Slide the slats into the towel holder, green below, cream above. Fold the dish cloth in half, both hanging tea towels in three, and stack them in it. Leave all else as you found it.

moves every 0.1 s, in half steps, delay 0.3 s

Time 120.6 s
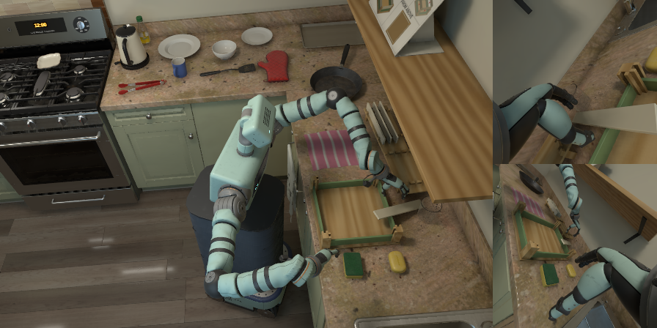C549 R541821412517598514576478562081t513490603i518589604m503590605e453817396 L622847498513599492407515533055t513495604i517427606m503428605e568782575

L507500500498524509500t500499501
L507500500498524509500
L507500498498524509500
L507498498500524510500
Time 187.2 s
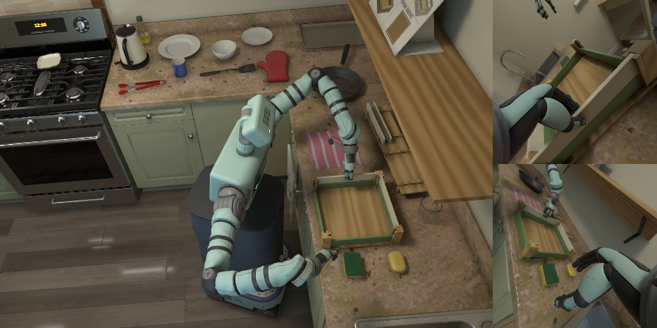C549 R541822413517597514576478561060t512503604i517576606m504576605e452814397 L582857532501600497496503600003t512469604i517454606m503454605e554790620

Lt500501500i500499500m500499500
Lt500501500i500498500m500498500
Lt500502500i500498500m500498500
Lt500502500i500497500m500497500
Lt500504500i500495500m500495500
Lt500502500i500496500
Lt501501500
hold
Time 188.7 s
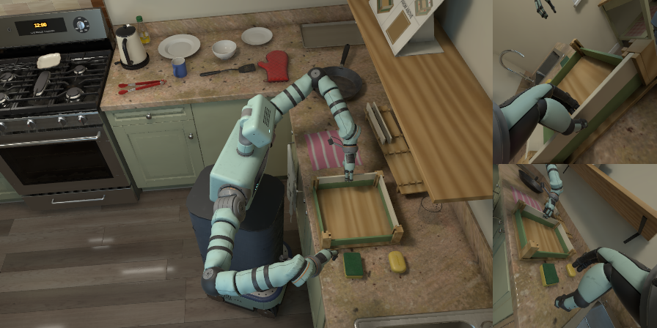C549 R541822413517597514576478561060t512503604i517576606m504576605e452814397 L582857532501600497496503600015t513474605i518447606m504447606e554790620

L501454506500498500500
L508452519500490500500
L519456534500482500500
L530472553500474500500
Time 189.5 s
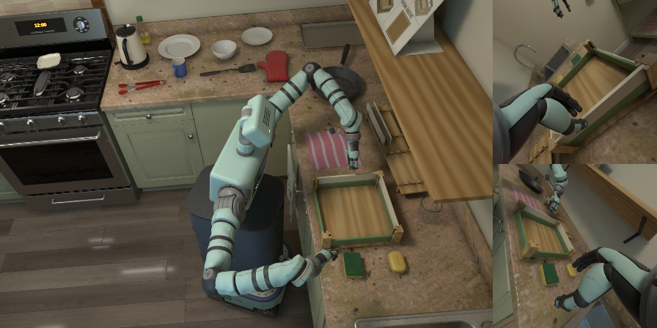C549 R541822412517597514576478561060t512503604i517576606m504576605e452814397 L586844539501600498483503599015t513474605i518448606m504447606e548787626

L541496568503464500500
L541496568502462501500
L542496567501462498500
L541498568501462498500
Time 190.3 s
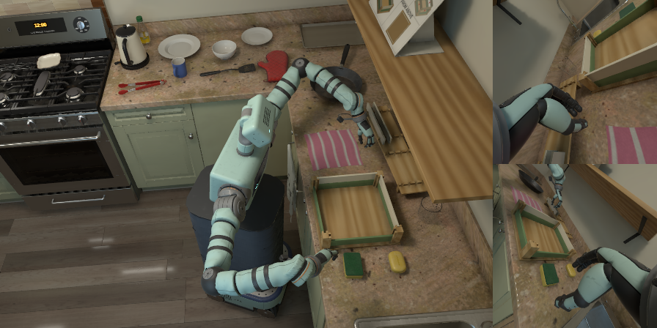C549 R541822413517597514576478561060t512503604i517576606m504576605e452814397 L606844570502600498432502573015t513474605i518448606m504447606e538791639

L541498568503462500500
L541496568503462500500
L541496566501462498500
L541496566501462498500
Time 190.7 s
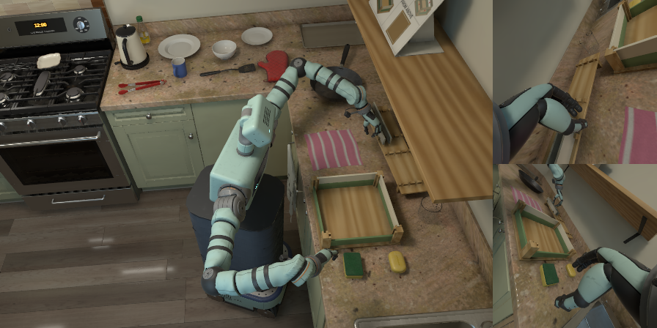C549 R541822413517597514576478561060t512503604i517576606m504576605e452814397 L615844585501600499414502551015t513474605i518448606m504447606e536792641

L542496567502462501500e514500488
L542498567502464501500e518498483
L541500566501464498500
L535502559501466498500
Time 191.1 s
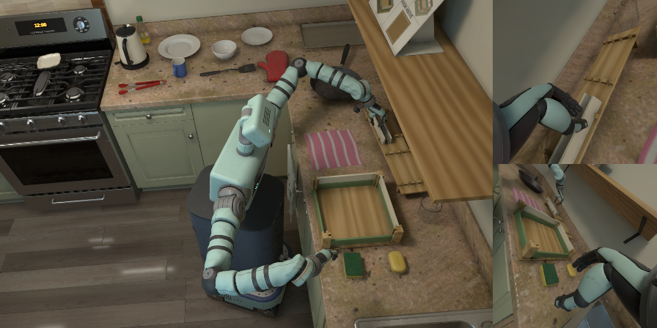C549 R541822413517598514576478561060t512503604i517576606m504576605e452814397 L625844600501600499403501524015t513474605i518448606m504447606e537791640

L531508548501472498500
L520522530501482498500
L508534513501492498500
L500534503
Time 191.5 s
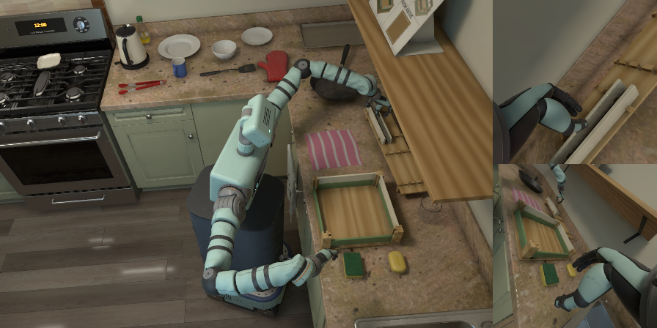C549 R541822413517598514576478561060t512503604i517576606m504576605e452814397 L633845613500600499400500500015t513474605i518448606m504447606e541791637

L499524502
L497510500500500500500
hold
hold
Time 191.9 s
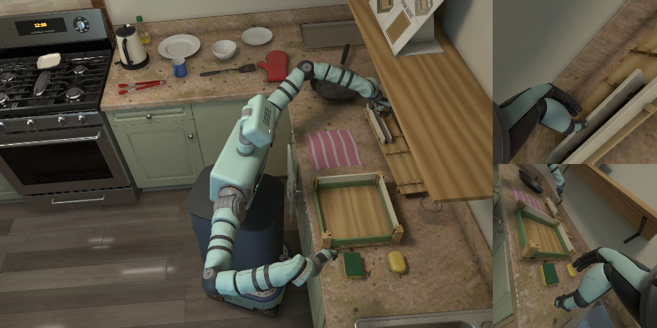C549 R541822413517598514576478561060t512503604i517576606m504576605e452814397 L637852619500600500401500488015t513474605i518448606m504447606e543791634

hold
hold
hold
L498498499
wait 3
L497502500
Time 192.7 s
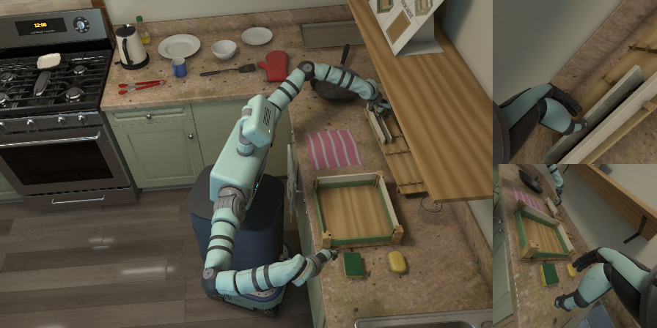C549 R541822413517598514576478561060t512503604i517576606m504576605e452814397 L637854618500600500401500488015t513474605i518448606m504447606e544792634

L496506502
L496508502
L498508503
L498508503
L496508502
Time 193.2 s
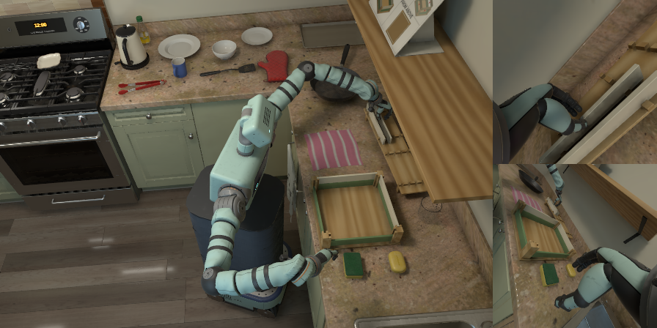C549 R541822413517598514576478561060t512503604i517576606m504576605e452814397 L637855618500600500401500488015t513474605i518448606m504447606e544792634

L496508502e507494490
L498508503
L499506502
hold
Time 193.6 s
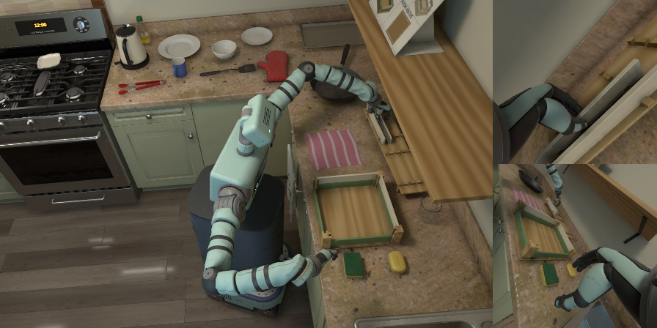C549 R541822413517598514576478561060t512503604i517576606m504576605e452814397 L637857619500600500401500488015t513474605i518448606m504447606e544792634

L497498500
hold
hold
Lt500496500i500505500m500504500
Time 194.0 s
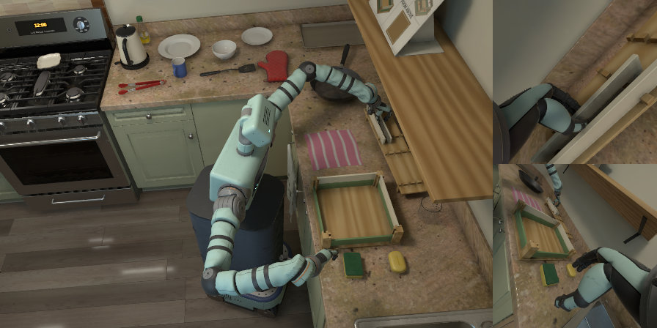C549 R541822413517598514576478561060t512503604i517576606m504576605e452814397 L637859619500600500401500488015t513474605i518448606m504447606e545791633

Lt500494500i500507500m500506500
Li500507500m500506500
Lt500495499i500507499m500506499
Lt500499500i500502499m500506500
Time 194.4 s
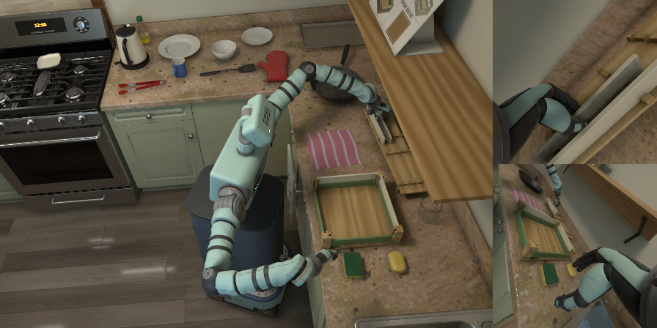C549 R541822413517598514576478561060t512503604i517576606m504576605e451814397 L637859619500600500401500488013t513473605i518448606m504448606e545791633

Lt500494498i500506498m500501499
Lt501488496i499508497m500502498
Lt502483494i499511496m500503497
hold
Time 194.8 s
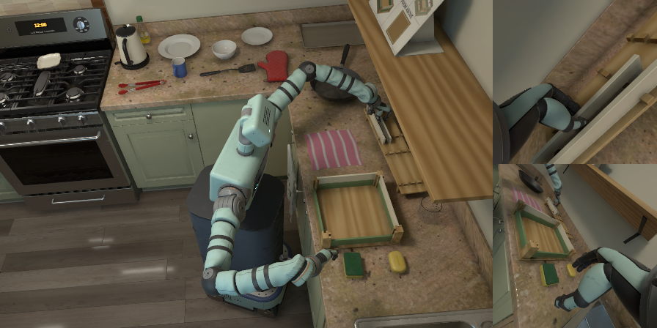C549 R541822413517598514576478561060t512503604i517576606m504576605e452814397 L637859619500600500401500488005t513471605i518454606m504454606e545791633

hold
hold
hold
hold
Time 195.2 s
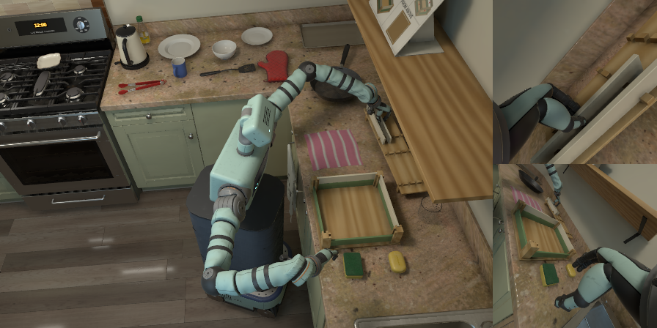C549 R541822413517598514576478561060t512503604i517576606m504576605e452814397 L637859619500600500401500488003t513470605i518454606m504453605e545791633

Le506484482
Le509474472
Le510472467
Le511474466
Le512476464
Le511480466
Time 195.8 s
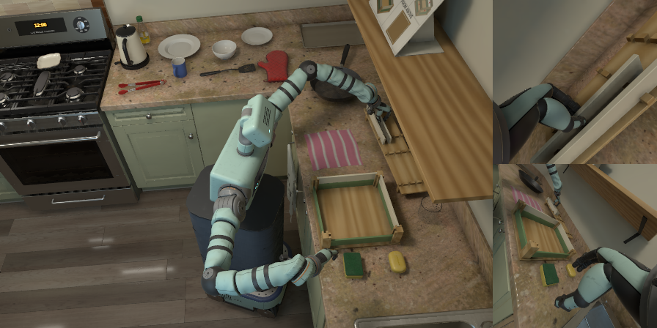C549 R541822413517598514576478561060t512503604i517576606m504576605e452814397 L637859619500600500401500488003t513469605i518454606m504453605e546789630

L497490500
L497484500
L497478500
L497472500
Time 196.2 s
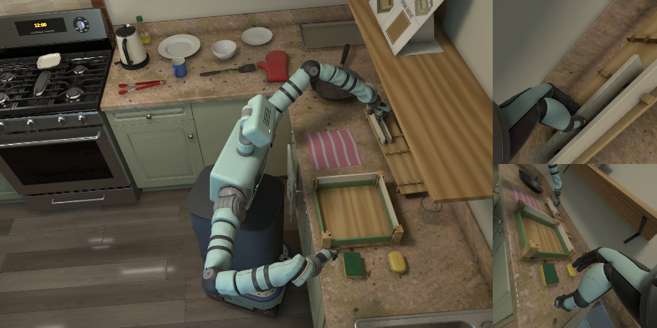C549 R541822413517598514576478561060t512503604i517576606m504576605e452814397 L637859619501600500401501488003t513469605i518454606m504453605e547783623

L496464502
L496458499
L493452500
L490446500
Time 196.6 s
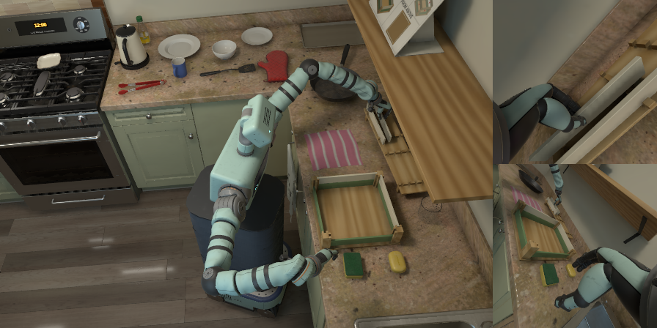C549 R541822413517598514576478561060t512503604i517576606m504576605e452814397 L637854619500600500401500488003t513469605i518454606m504453605e546782624

L484442495500504500500
L475446486500510500500
L468464476502518501500
L463482470500526503500
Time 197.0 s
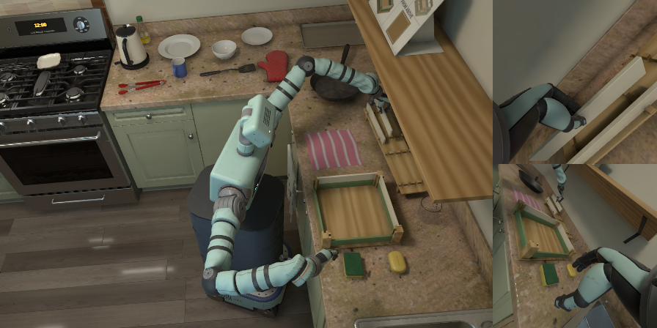C549 R541822413517598514576478561060t512503604i517576606m504576605e452814397 L636844619501600500401501489003t513469605i518454606m504453605e542779625

L462492467499528502500
L462498467500528500500
L461500466500530500500
L461498466499530502500
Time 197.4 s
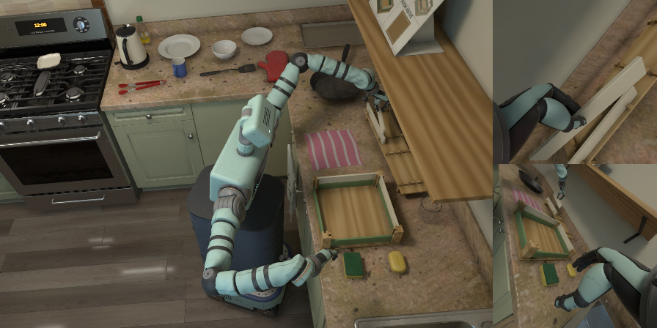C549 R541822413517597514576478561060t512503604i517576606m504576605e452814397 L630837614500600501400500501003t513469605i518454606m504453605e536778631

L461498466499528502500
L462498467499528502500
L461498468499528502500
L460498467499528502500
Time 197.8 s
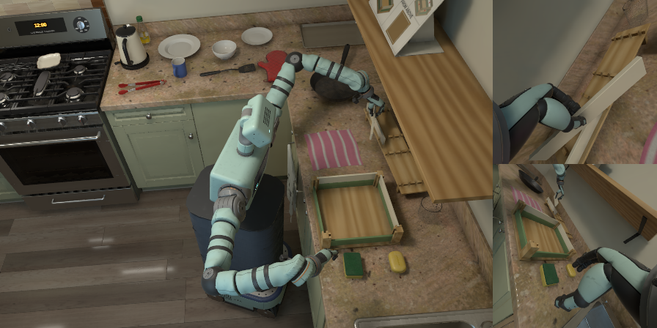C549 R541822413517598514576478561060t512503604i517576606m504576605e452814397 L622837606500600501403500523003t513469605i518454606m504453605e531782638

L460498467500530500500
L460498467500530500500
L461496466499528502500
L460496463499528502500
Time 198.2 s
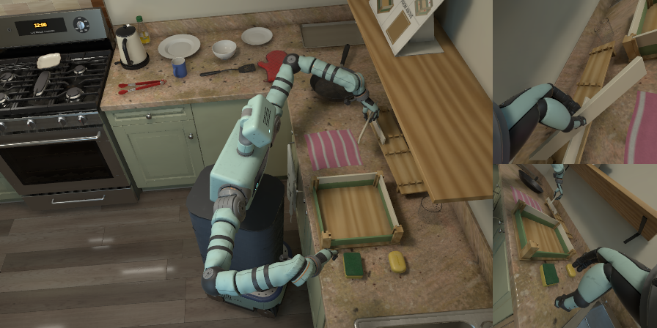C549 R541822413517598514576478561060t512503604i517576606m504576605e452814397 L614837597500600500411500546003t513469605i518454606m504453605e529788644

L462498457500528500500
L463498450499528502500
L468498443499526502500
L474498438500522500500
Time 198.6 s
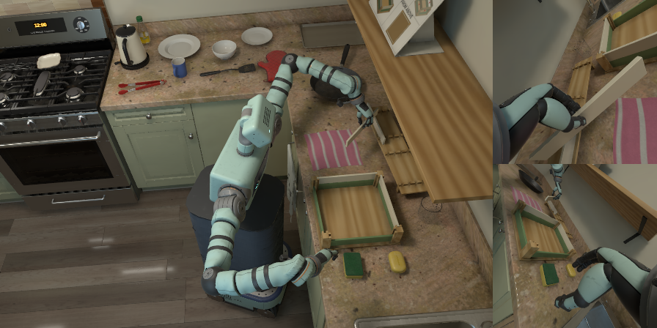C549 R541822413517598514576478561060t512503604i517576606m504576605e452814397 L606837590500600500422500563003t513469605i518454606m504453605e528789645

L481498433498520499500
L483496427497516500500
L485496426500514500500
L487496428500512500500
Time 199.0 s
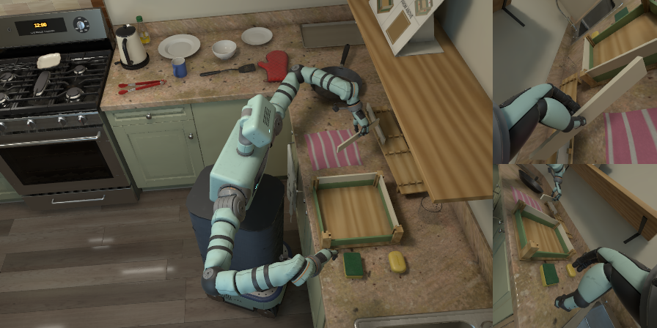C549 R541822413517598514576478561060t512503604i517576606m504576605e452814397 L600837577500600501436500577003t513469605i518454606m504453605e537806648

L490496427498510499500
L491498428498510499500
L489498429497512500500
L489498429497512500500
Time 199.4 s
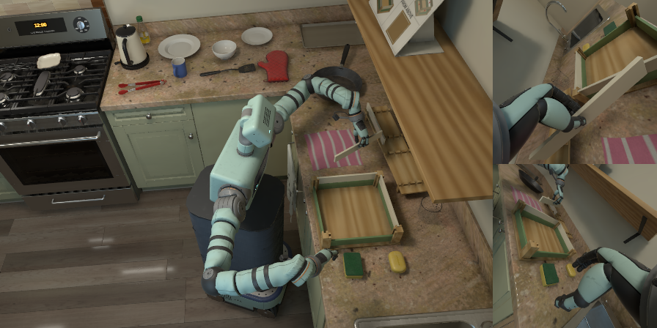C549 R541822413517598514576478561060t512503604i517576606m504576605e452814397 L597837558500600500446500584003t513469605i518454606m504453605e550816641

L490496430498510499500
L490496430498510499500
L489496429498512499500
L489498429498512499500
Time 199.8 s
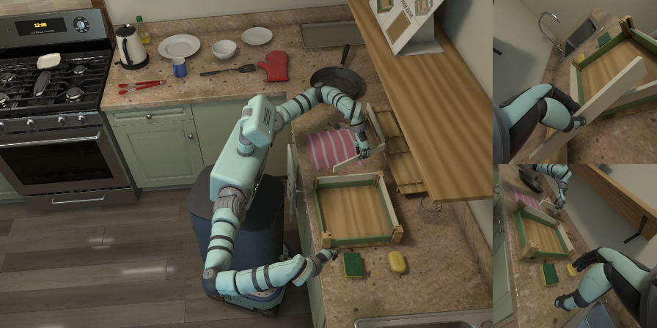C549 R541822413517598514576478561060t512503604i517576606m504576605e452814397 L595838542500600500453500588003t513469605i518454606m504453605e561820629

L489498429496512499500
L490496430496510499500
L490496430498510499500e525512431
L490496430498512499500e521514428
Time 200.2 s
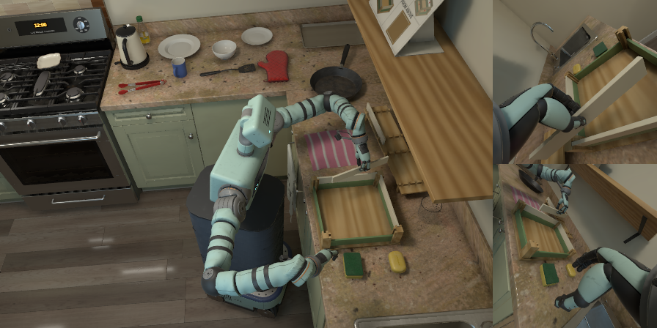C549 R541822413517598514576478561060t512503604i517576606m504576605e452814397 L593838525501600499461501592003t513469605i518454606m504453605e570822616

L490498430498512499500
L490498430498510499500
L489496429497510500500
L490496430496512499500
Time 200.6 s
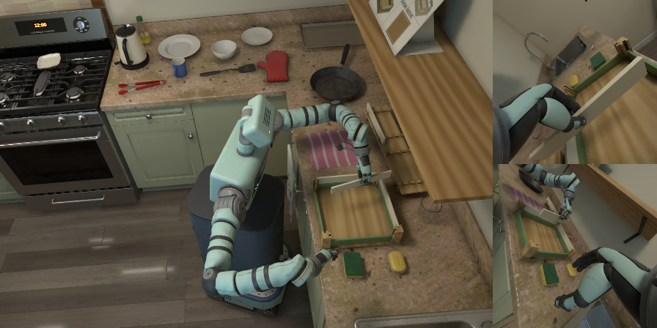C549 R541822412517598514576478561060t512503604i517576606m504576605e451814397 L591837509501600499469501595003t513469605i518454606m504453605e575824600

L490496430497512498500
L491496433498510499500
L491496433497510500500
L492498431497510500500
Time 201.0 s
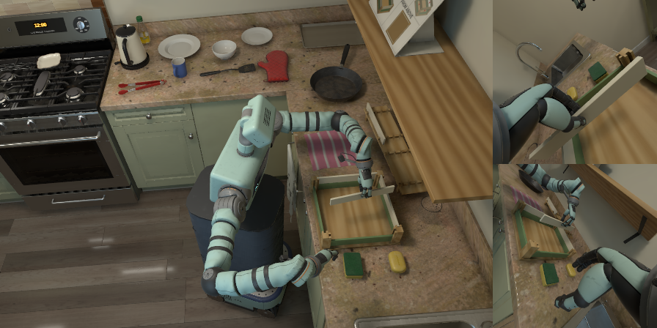C549 R541822412517598514576478561060t512503604i517576606m504576605e451814397 L589837492500600498478502598003t513469605i518454606m504453605e578824585

L492498434497510498500
L491496438497510498500
L493498447498508499500
L494500455497506500500i499512495m500504499
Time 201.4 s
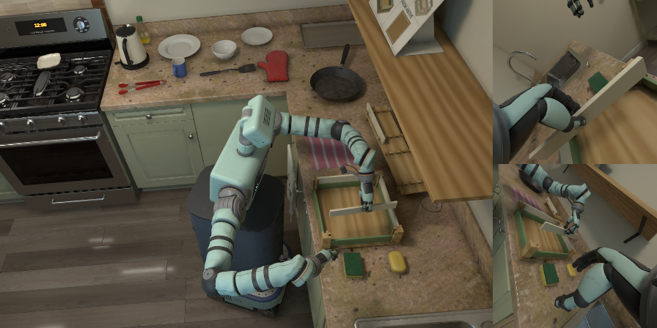C549 R541822412517598514576478561060t512503604i517576606m504576605e451814397 L587838476500600498486502599003t513469605i518454606m504453605e577822569

L495508464497506500500
L496516475
L497522490498502499500
L500522500
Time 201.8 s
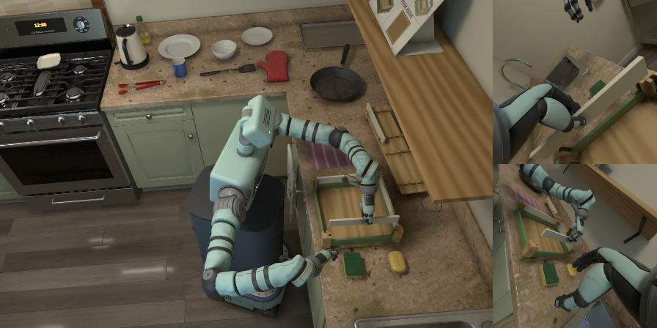C549 R541822412517598514576478561060t512503604i517576606m504576605e451814397 L586838464500600497492503600003t513469605i518454606m504453606e573821557

L499516504
L499510504
hold
hold
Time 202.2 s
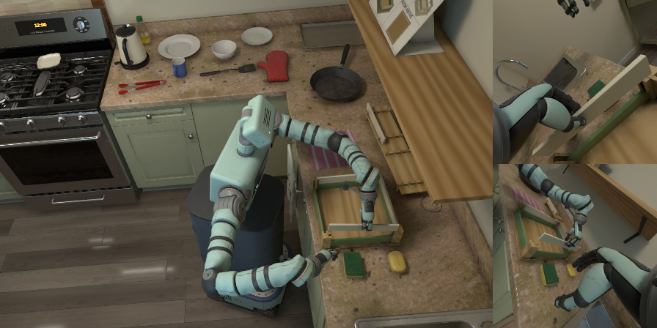C549 R541822412517597514576478561060t512503604i517576606m504576605e451814397 L585844461500600497494503600003t513469605i519455606m504453606e572824554

hold
L498496503
hold
L498496506
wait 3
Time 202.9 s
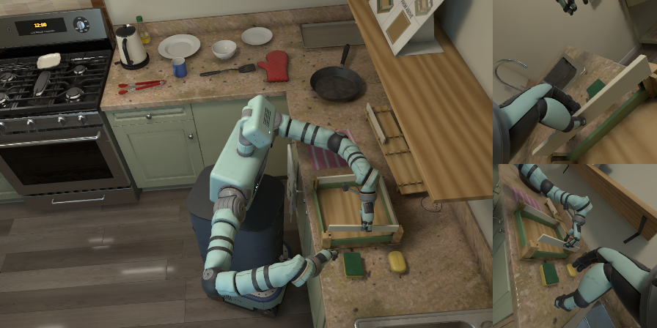C549 R541822412517597514576478561060t512503604i517576606m504576605e451814397 L585845461500600497494503600003t513469605i519455606m504453606e572825554

Lt504485494m500505497
hold
hold
hold
L498498503498498499500
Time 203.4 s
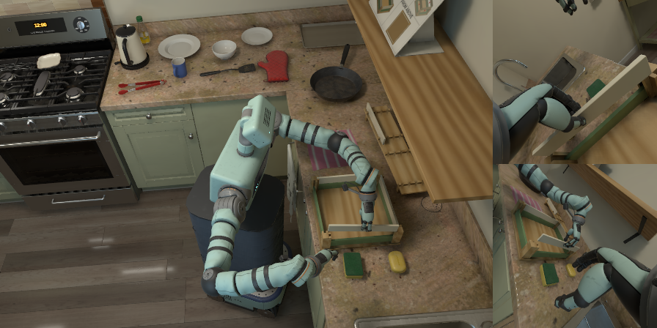C549 R541822412517597514576478561060t512503604i517576606m504576605e451814397 L585845462500600497494503600003t513469605i519455606m504453606e572825554

hold
L499498504500498500500
L500498503500496500500
hold
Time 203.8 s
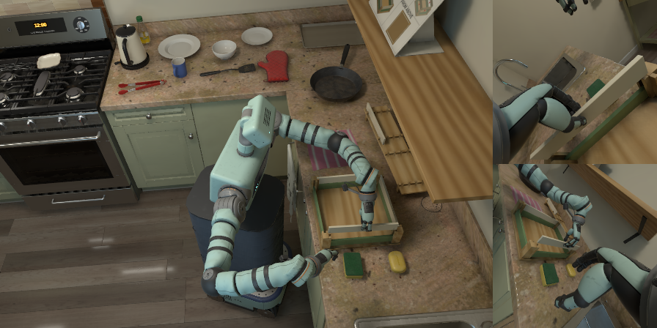C549 R541822412517597514576478561060t512503604i517576606m504576605e451814397 L585845462500600496494504600003t513470604i519455606m503453605e572826555

L499498502500496500500
L499498502498496499500
L498498503500496497500
L499498504501496498500
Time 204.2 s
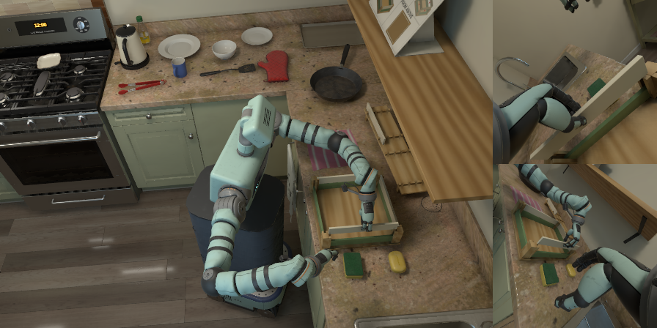C549 R541822412517597514576478561060t512503604i517576606m504576605e451814397 L586845461501600496491504600003t513470604i519455606m503453605e572826555

L500498503500496500500
L499498502500496500500
L499498502498496499500
hold
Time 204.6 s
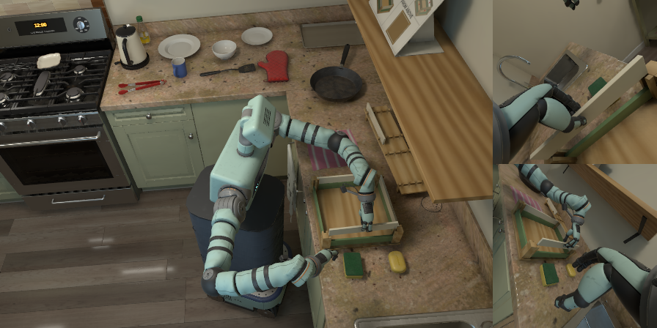C549 R541822412517597514576478561060t512503604i517576606m504576605e451814397 L586845461502600496488504599003t513470604i519455606m503453605e572825555

L498498503500498500500
hold
Lt502485495
hold
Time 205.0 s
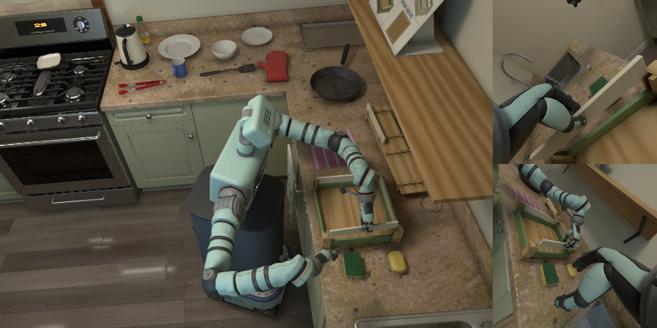C549 R541822412517597514576478561060t512503604i517576606m504576605e451814397 L586846461502600496485504599003t513470604i519455606m503453605e573826555

hold
hold
hold
hold
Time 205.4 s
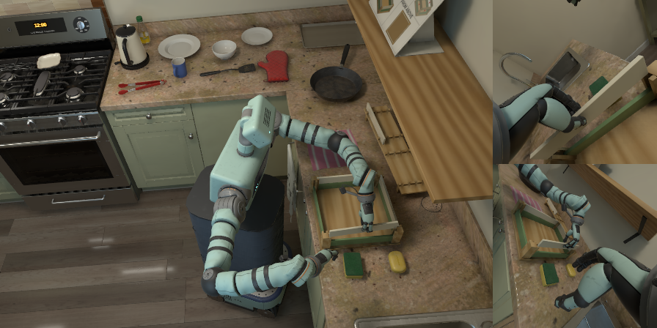C549 R541822412517597514576478561060t512503604i517576606m504576605e451814397 L586846461502600496485504599003t513470605i519455606m503453605e572826555

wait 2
L500496503499502502500
hold
L499498504500502503500
L498498503500502503500
L499496502499502502500
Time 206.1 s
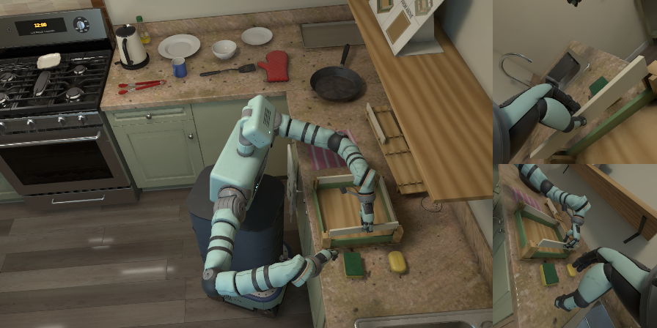C549 R541822412517597514576478561060t512503604i517576606m504576605e451814397 L586846461501600496486504599003t513470605i519455606m503453605e572826555

L500496503499502502500
hold
L498496503500502500500
hold
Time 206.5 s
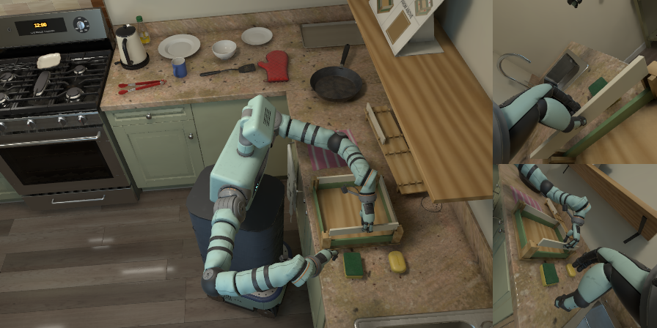C549 R541822412517597514576478561060t512503604i517576606m504576605e451814397 L586846461500600496487504599003t513470605i519455606m503453605e572826555

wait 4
L498498503
hold
L499500502
L499502502
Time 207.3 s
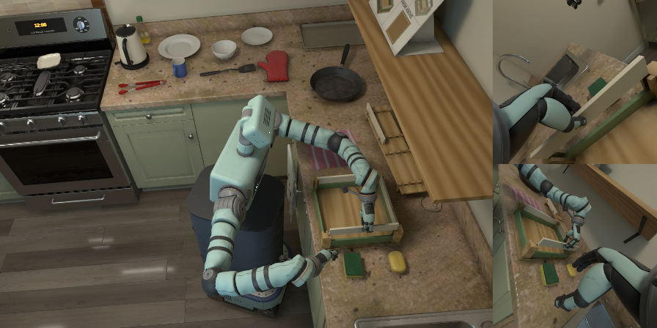C549 R541822412517597514576478561060t512503604i517576606m504576605e451814397 L586846461499600496488504599003t513470605i519455606m503453605e572826554

L498504503
L498506503
L498506503
L498502503
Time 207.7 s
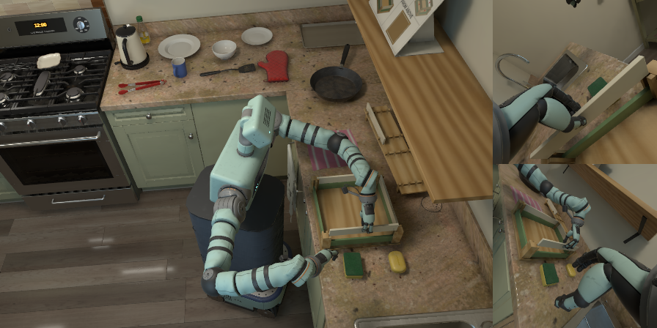C549 R541822412517597514576478561060t512503604i517576606m504576605e451814397 L586847461499600496488504599003t513470605i519455606m503453605e572826554

hold
hold
hold
L498502503
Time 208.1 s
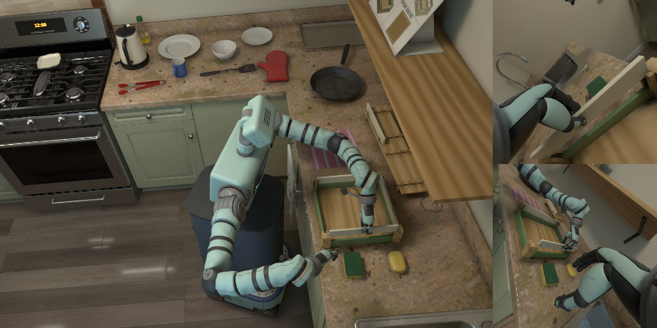C549 R541822412517597514576478561060t512503604i517576606m504576605e451814397 L586849461499600496488504599003t513470605i519455606m503453605e572828555

L498506503
L499508504
L498508503
L498508503
L498508503
L498508503
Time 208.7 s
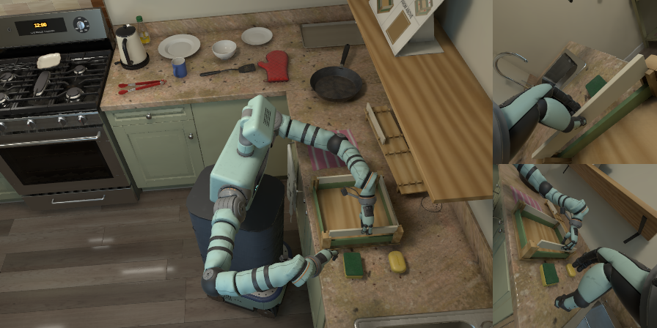C549 R541822412517597514576478561060t512503604i517576606m504576605e451814397 L586850461499600496488504599003t513470605i519455606m503453605e572829555

L498508503
L498506503
L496506502
L496508502
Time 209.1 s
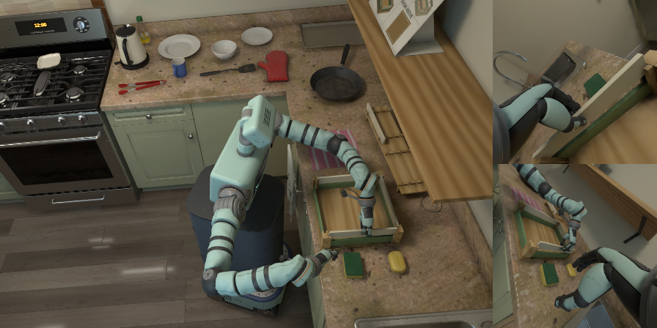C549 R541822412517597514576478561060t512503604i517576606m504576605e451814397 L586853461499600496488504599003t513470605i519455606m503453605e572830555

L498510503
L498510503
L498508503
hold
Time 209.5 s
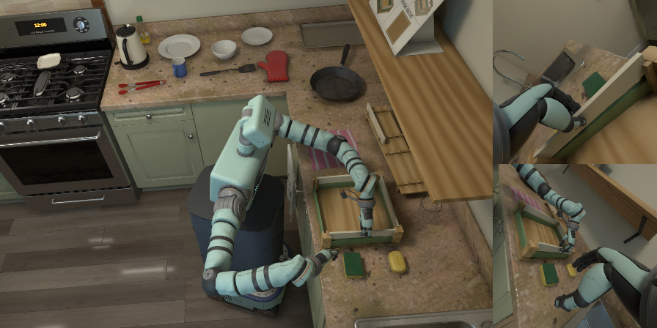C549 R541822412517597514576478561060t512503604i517576606m504576605e451814397 L586855461499600496488504599003t513470605i519455606m503453605e572832555

hold
Lt502490497i499507497m500502499
Lt500498500i500501500m500501500
Lt500501500i500499500m500499500
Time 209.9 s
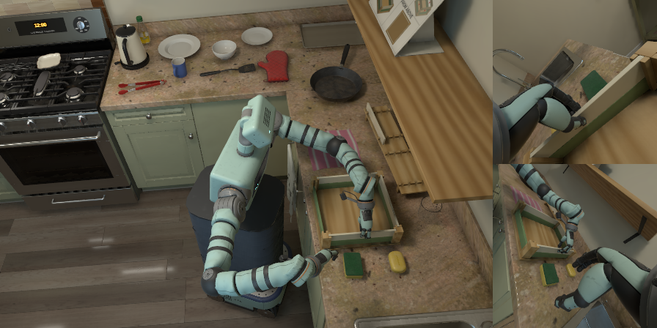C549 R541822412517597514576478561060t512503604i517576606m504576605e451814397 L586857461499600496488504599004t513470605i519454606m503453605e572833556

Lt500501500i500499500m500499500
Lt500502500i500498500m500498500
Lt500502500i500498500m500497500
Lt500504500i500493500m500495500
Lt500502500i499494500m500497500
Li499496499m500498500
hold
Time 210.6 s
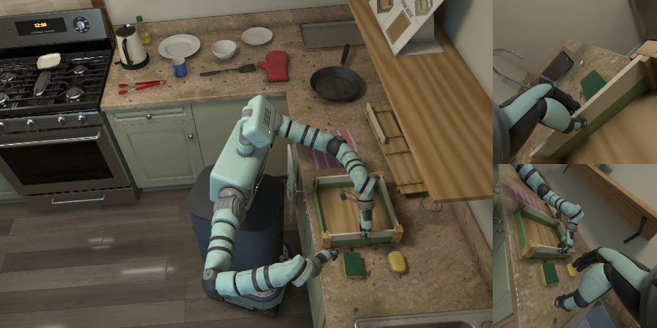C549 R541822412517597514576478561060t512503604i517576606m504576605e451814397 L586857461499600496488504599009t513473605i519452606m503451605e572833556

hold
hold
L499486502
L499474502
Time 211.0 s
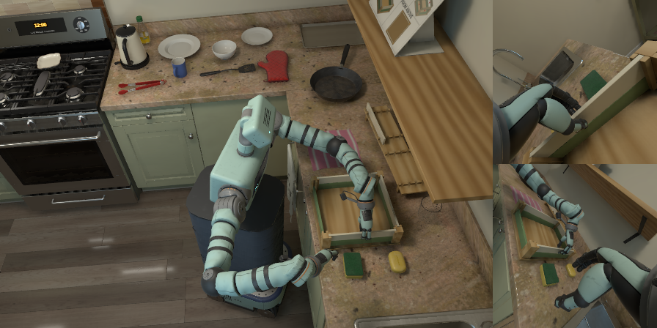C549 R541822412517597514576478561060t512503604i517576606m504576605e451814397 L586857461499600496488504599015t512475605i518447605m503447605e572833556

L498462503
L498454509
L504452525500494500500
L511456546502488501500
